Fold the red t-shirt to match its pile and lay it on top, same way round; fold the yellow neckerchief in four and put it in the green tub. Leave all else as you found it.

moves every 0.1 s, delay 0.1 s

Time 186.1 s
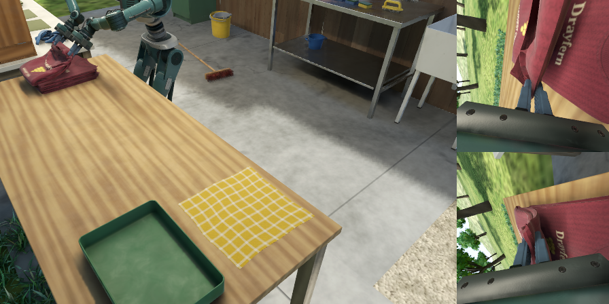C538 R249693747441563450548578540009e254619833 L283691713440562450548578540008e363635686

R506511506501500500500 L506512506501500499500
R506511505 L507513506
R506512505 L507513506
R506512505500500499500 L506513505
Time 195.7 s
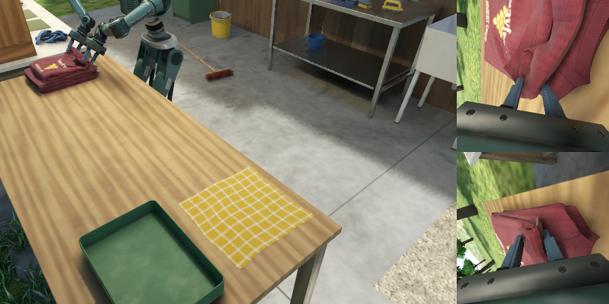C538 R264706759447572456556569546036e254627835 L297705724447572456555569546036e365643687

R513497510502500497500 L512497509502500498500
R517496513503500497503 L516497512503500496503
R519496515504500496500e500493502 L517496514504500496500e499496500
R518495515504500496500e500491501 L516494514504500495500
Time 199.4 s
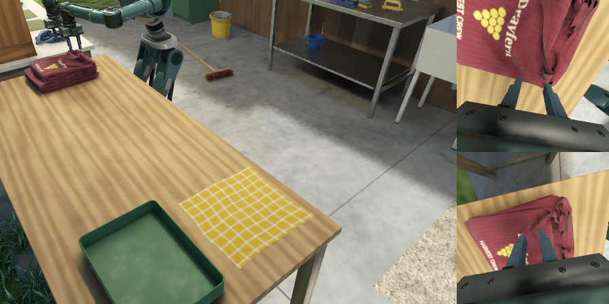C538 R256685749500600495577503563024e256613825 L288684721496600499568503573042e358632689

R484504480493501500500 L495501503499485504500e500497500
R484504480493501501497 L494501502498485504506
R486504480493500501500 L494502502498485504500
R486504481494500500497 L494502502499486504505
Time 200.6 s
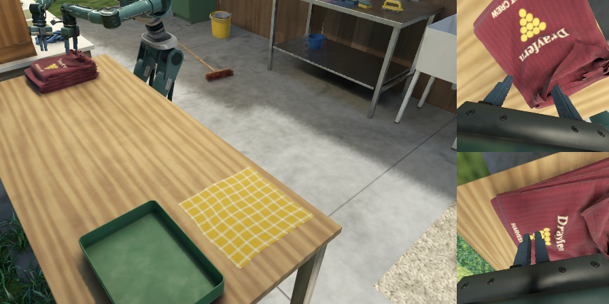C538 R240691727499595468578520559009e257623817 L280687724483598487508515599076e354633693

R494506489496500500500 L492504503501486507500e498501502
R494507489496500500500 L491504503501486507506
R494507489495500500500 L491505502501486506500
R495508490496500500503 L491507503501486506505
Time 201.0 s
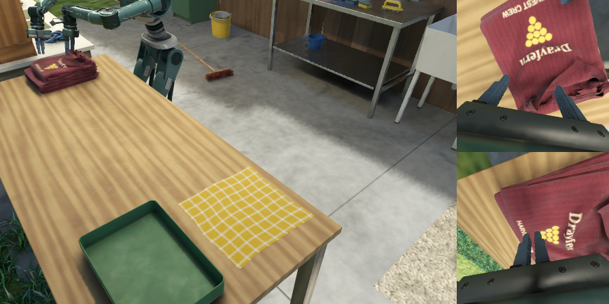C538 R238694723499593462579524557009e258626814 L277689725477596484486513598087e353635694

R495507490496500500503 L491506502501486507500
R496508491496500500497 L490506502501486507505
R495508491495500500500 L490507503501486506500
R496508492495500500500 L490508503501487506505
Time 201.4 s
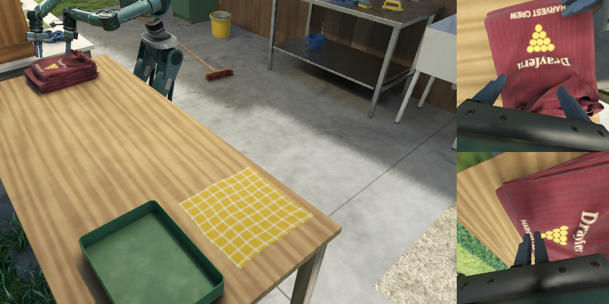C538 R236697719499590457579528555006e259630812 L273691726472594480465509593097e351638696

R497508493496499500500 L490508502501487506500
R498509493496500500500 L490508502501486506504
R498508494496500500500 L490508502501487506500
R499507496497500500504 L491506502500489505500
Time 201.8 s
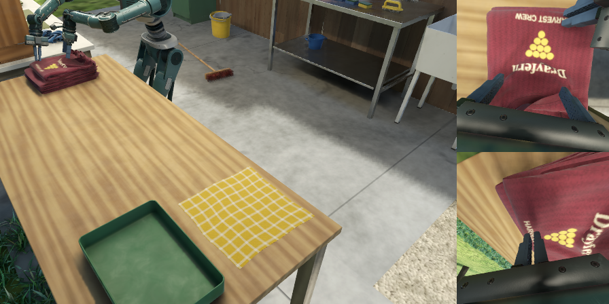C538 R234701716499587451579531554006e259634811 L269695727469592476446504584106e349641700

R500505497497500500504 L493505502500492504500
R500504498498500500497 L496504501500495503500
L498502500
R500501500 L499500500500499500500
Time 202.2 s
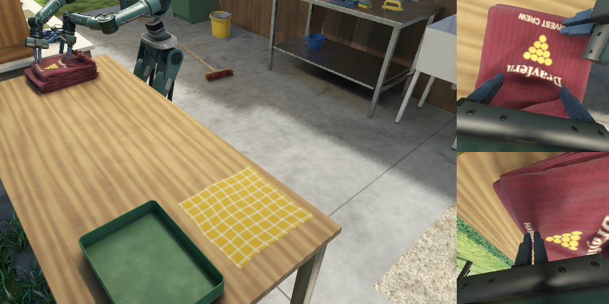C538 R234703715499586448578533553004e259635811 L266697728467590473438500578106e347643701

hold
hold
hold
hold
R500503499
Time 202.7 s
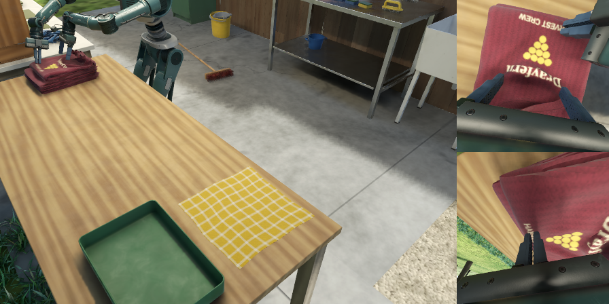C538 R234703715499586448578533553004e259635811 L266697728467591473437501578106e347643702

R500507498500499501500
R501511498
R500511498
R500511498
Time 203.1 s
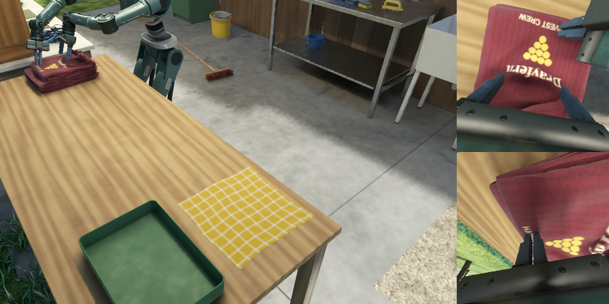C538 R234706714499586448578533553004e260638810 L266697728467591473437501578106e347643702

R500510497
R500509498
R500506499
R500504499
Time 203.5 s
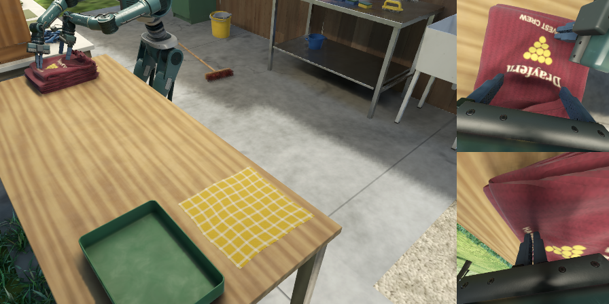C538 R234710713498586448578534553004e261640809 L266697728467591473437501578106e347643702

hold
R501502500 L500501500
hold
hold
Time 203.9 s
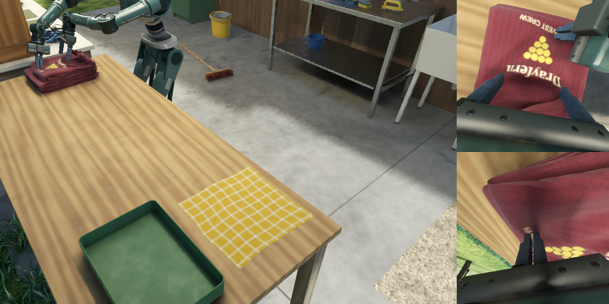C538 R234710713498585448578534553004e261640809 L266697728467591473437501578106e347643702

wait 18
L500500500
hold
hold
hold
L500503499
L499506499
L499509499501500500500e500501500
L499511500
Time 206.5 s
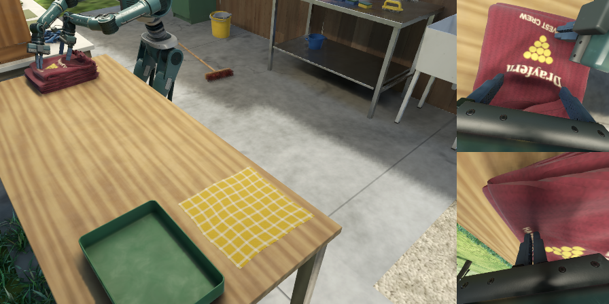C538 R234710713498585448578534553004e261640809 L266698728467591473437501578106e347643702

R500502500 L499513500
L500514501
L503514503
L506512505
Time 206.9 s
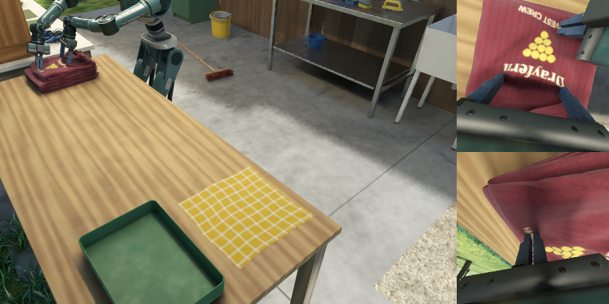C538 R234710713498585448578534553004e261640809 L266704728467591474437500578106e347646702

L508508507
L510505508
L511503508
L512502509
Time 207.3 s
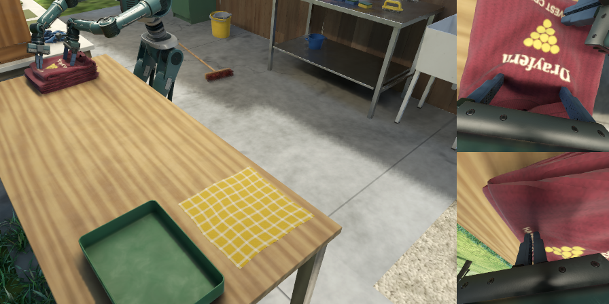C538 R234710713498585448578534553004e261640808 L270707731467591474437500578106e349648702

L512501510
L512501511
L512502511e502500498
L513502510e503500497
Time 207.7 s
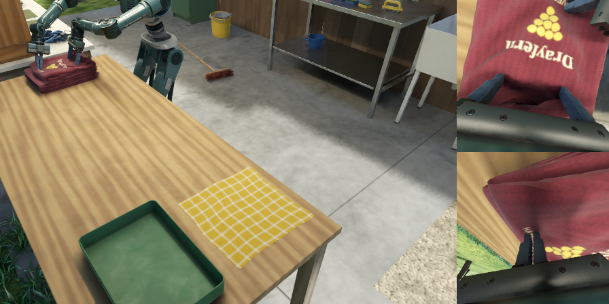C538 R234710713498585448578534553004e261640808 L275707736467591474438500578106e350649701

L512502509e502500498
L511502510
L511502510
L512503510
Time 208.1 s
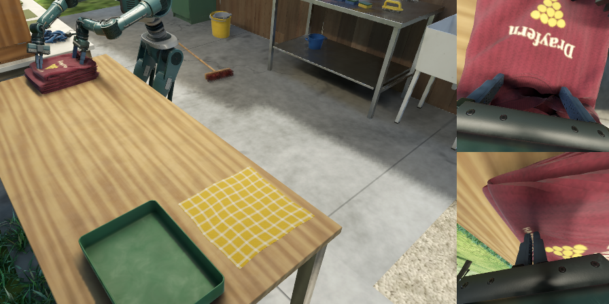C538 R234710713498585448578534553004e261640808 L280708740467591474437500578106e350649700

L512503510
L511502511
L511502511
L512503511
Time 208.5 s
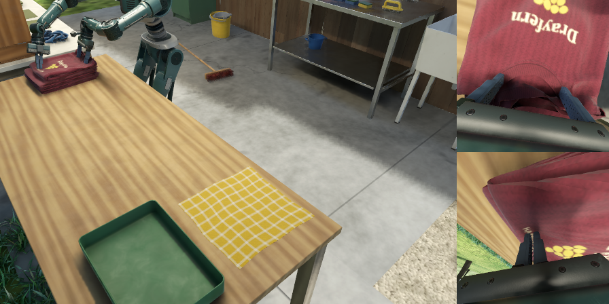C538 R234710713498585448578534553004e261640808 L285709744467591474437500578106e351651700

L512503510
L512503510
L512504511
L512504511500501500500
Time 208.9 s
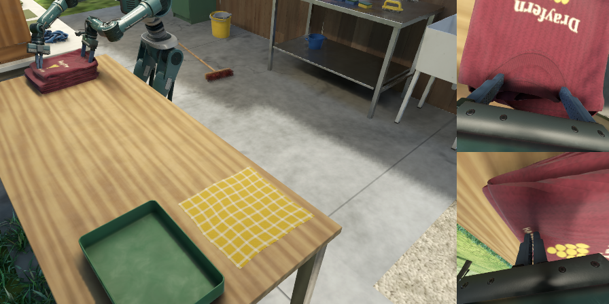C538 R234710713498585448578534553004e261640808 L290709748467591474437500578106e351653701

L512503511e499501501
L512503510
L512501510502500498500
L513500511503499497500
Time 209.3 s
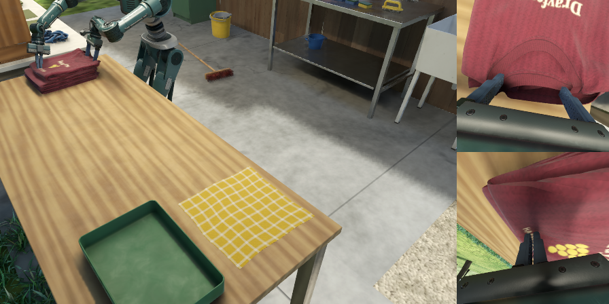C538 R234710713498585448578534553004e261640809 L295710752466590474438500579106e351653701

L513498511503499497500
L513495511503500496500
L510493508503500496500
L506493505504500496500
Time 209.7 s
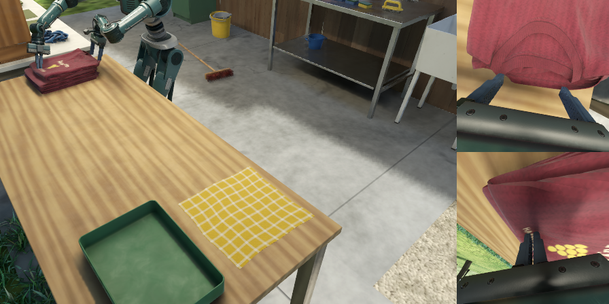C538 R234710713498585448578534553004e261640809 L301709757471593478438500578106e351654702

L502492502504500496500
L501490500503500496500
L500489500503500496500
L500488500503500496500
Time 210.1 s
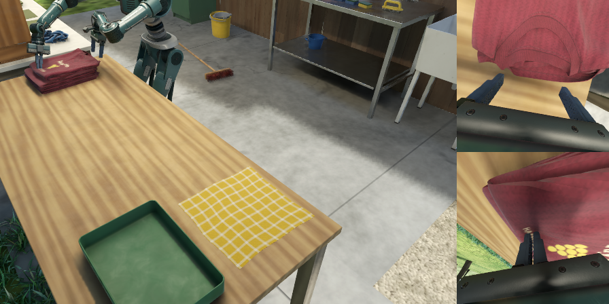C538 R234710713498585448578534553004e261640809 L302705758477596482438499578106e351653701

L500486500503500496500e498491498
L499485499503500496500
L498483499504500496500
L499483499504500496500
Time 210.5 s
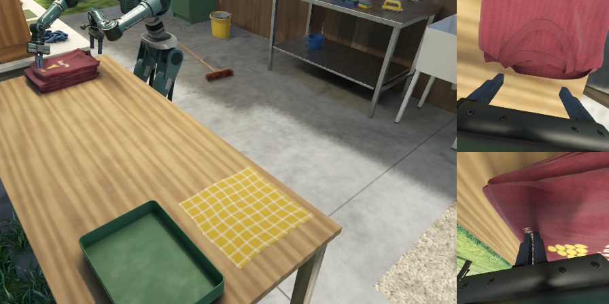C538 R234710713498585448578534553004e261640809 L302699758482598487438500578106e351650700

L498483498503500496500
L497485498502500496500
R500503500 L498489498502500497500
L498492499
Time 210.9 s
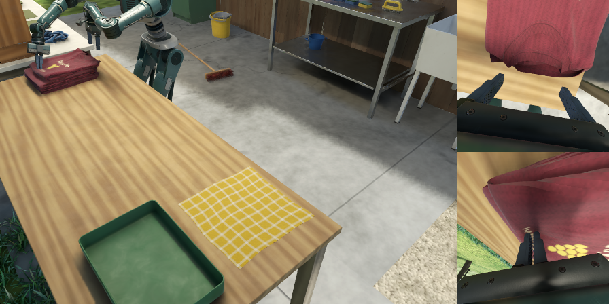C538 R234710713498585448578534553004e261640808 L301692757488599491438500578106e350647700

L499496499
R500502500 L499498500
hold
hold
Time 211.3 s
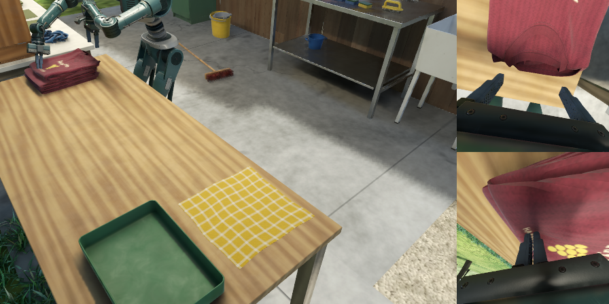C538 R234710713498585448578534553004e261640808 L301690757489599492438500578106e350647700

hold
hold
L500501499
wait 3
L495500501
L490500501500500500490
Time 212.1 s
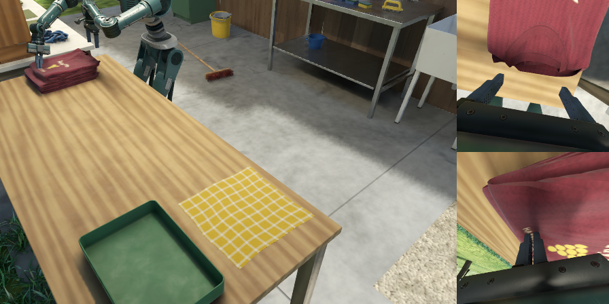C538 R234710713498585448578534553004e261640808 L301691757489599491438500578106e350647700

L485500502499500501500
L481501503499500502484
L477501504499500502500
L474501504498500502486
